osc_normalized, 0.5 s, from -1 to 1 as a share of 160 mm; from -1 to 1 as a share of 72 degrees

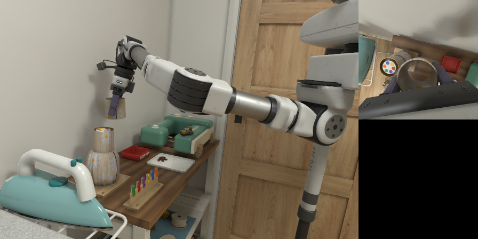R 837 -217 237, 24 2 -97, 9 -100 0, 71. Camera 618 629 401, -2 -98 -21, -100 0 7

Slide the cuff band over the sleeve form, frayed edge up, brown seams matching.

[0.058, 0.487, 0.035, -0.016, 0.027, 0.545, -0.20]
